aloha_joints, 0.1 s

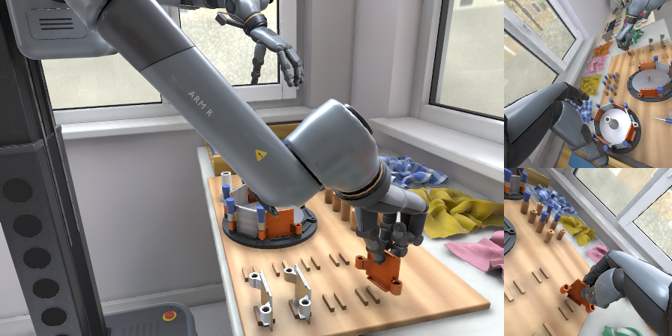R joints 23 86 -75 74 9 19 73, 505 -542 81, 7 1 -100, 96 28 7, 0, tips 16 39 123, 24 53 125, 6 52 124, -13 40 61. L joints 76 55 -76 105 -106 46 -158, 499 -30 275, 1 -1 -100, -65 76 -1, 96, tips 17 13 122, 29 -106 123, 6 -107 125, -18 -107 121. Torso joints 758. Base. Camera 236 -916 368, 20 92 -34, 97 -23 -4
[1.324, 0.952, -1.329, 1.832, -1.849, 0.811, -2.757, 1.00, 0.017, 0.013, 0.122, 0.029, -0.106, 0.123, 0.006, -0.107, 0.125, -0.018, -0.107, 0.121, 0.410, 1.497, -1.301, 1.296, 0.163, 0.330, 1.274, 0.00, 0.016, 0.039, 0.123, 0.024, 0.053, 0.125, 0.006, 0.052, 0.124, -0.013, 0.040, 0.061, 0.758, 0.000, 0.000, 0.000]

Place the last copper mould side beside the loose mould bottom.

[1.324, 0.952, -1.329, 1.832, -1.849, 0.811, -2.758, 1.00, 0.017, 0.013, 0.122, 0.029, -0.106, 0.124, 0.006, -0.107, 0.125, -0.018, -0.107, 0.121, 0.486, 1.513, -1.373, 1.265, 0.069, 0.464, 1.272, 0.01, 0.022, 0.074, 0.103, 0.022, 0.031, 0.115, 0.006, 0.034, 0.113, -0.013, 0.041, 0.059, 0.758, 0.000, 0.000, 0.000]
